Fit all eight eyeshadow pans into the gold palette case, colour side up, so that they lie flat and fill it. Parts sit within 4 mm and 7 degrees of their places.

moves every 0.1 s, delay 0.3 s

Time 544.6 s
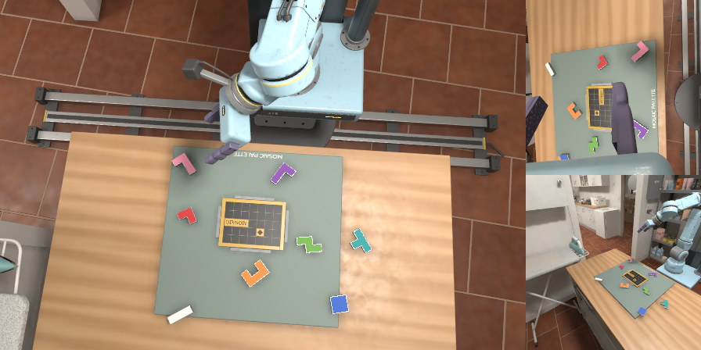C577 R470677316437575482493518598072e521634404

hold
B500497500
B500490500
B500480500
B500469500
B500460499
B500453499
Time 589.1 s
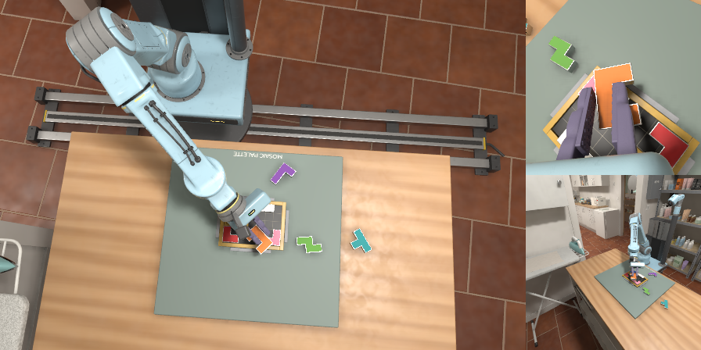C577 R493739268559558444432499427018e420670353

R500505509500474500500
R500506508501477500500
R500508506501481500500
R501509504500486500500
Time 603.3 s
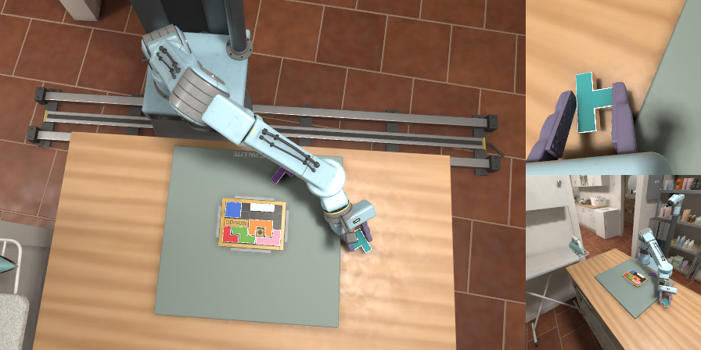C577 R549749263539556427412500453038e461689337

R454490515500513500500e480476522
R453495515500514500500e483479523
R453497516500515501500
R453500515500515501500
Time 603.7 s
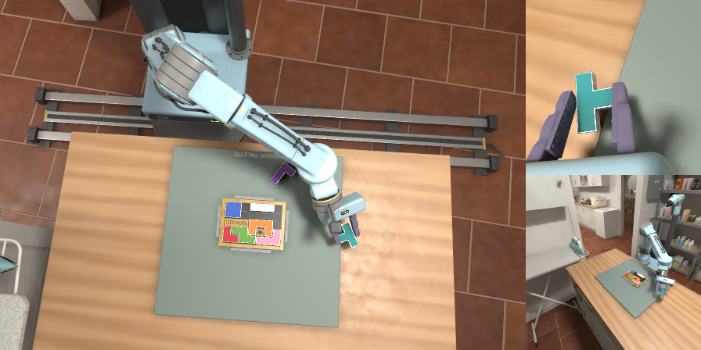C577 R537741267530556423407500464038e456681344

R453502516500515500500
R455505515500514500500
R460508513501513500500
R467510510501510500500
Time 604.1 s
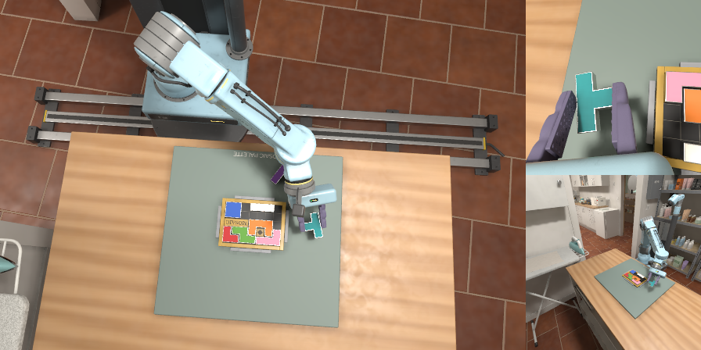C577 R516739274513555418401500484038e449672354

R478512507500507500500
R488511504500504500500
hold
hold
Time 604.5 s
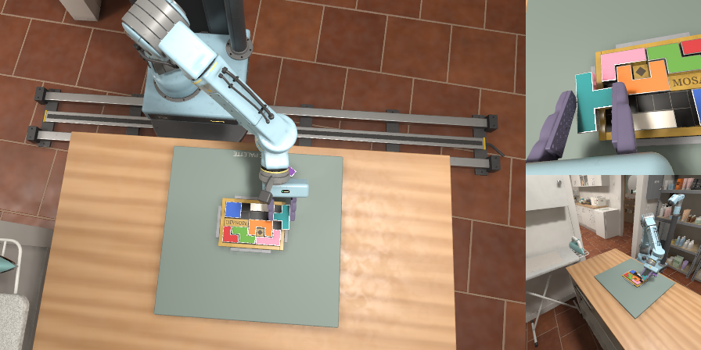C577 R499742280498556417400500503038e445668361

hold
R500501500
R500503500501500499500
R500504499
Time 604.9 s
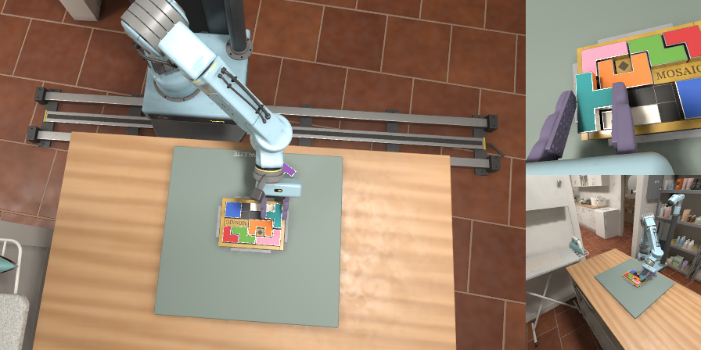C577 R496745281495556417400500506038e445668361

R500504500
R500504500
R500505500
R500507500
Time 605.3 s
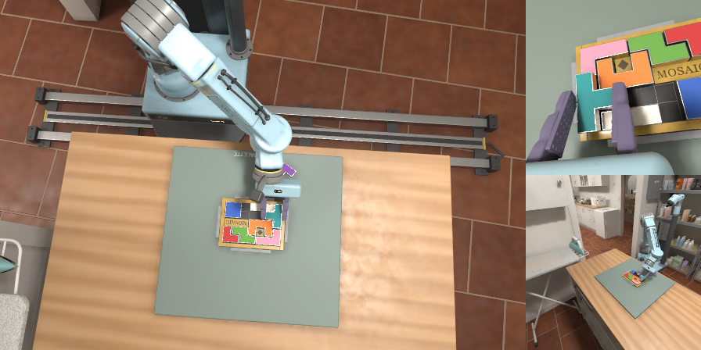C577 R496746281495557418400501506038e445668361

R500507500
R500505500
R500504500
hold
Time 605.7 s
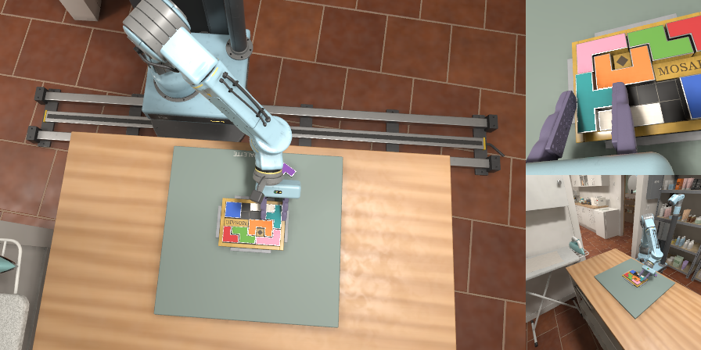C577 R496748281495557418400501506038e445669359

hold
R500501500501500500512
hold
hold
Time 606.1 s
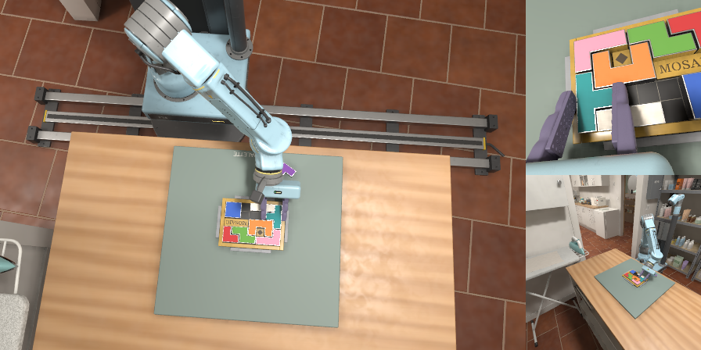C577 R496750281495556418400501506038e446670359

hold
R500499500
R500497500
R500494501
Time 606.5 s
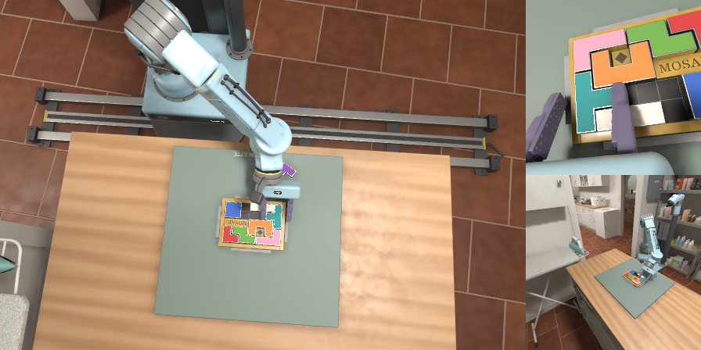C577 R496750281495557418400501506050e446670358

R500487502500501500500
R501480506500503500500
R505479521500510500500
R510482535501518500500
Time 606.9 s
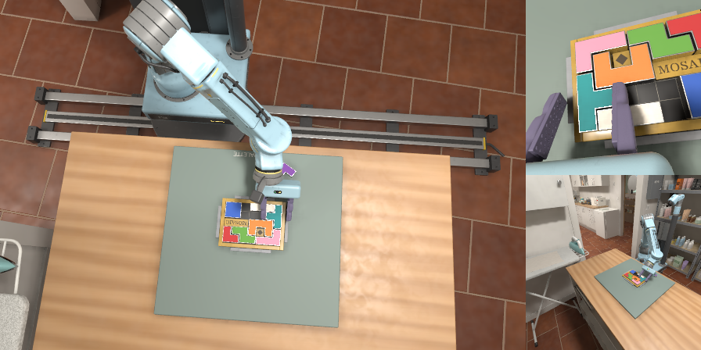C577 R496748281495557418400501506050e445669359

R513489546502523500500
R514497551503525500500
R513505550502524500500e526508499
R512510545502522500500
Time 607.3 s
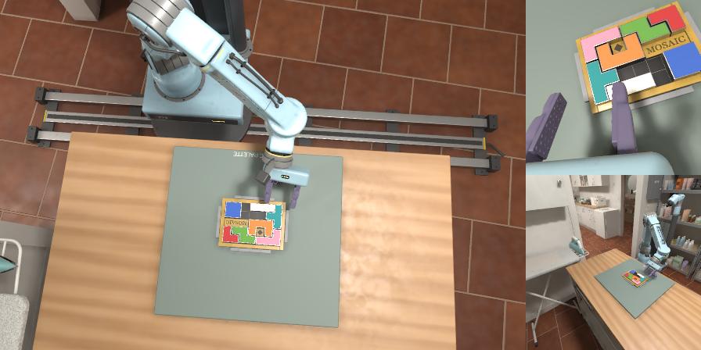C577 R499739294476558422405501530050e450667366

R508514531501516500500
R505515518501510500500
R502510508
hold
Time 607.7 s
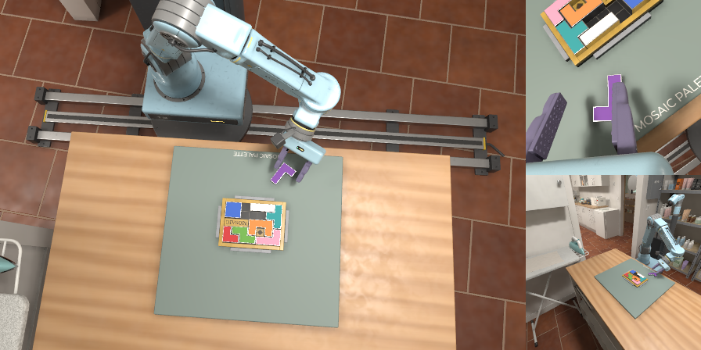C577 R504742313455560434418500557050e460671366

hold
R500501500
R500501500500500500496
R500505499
R499509498500501500500
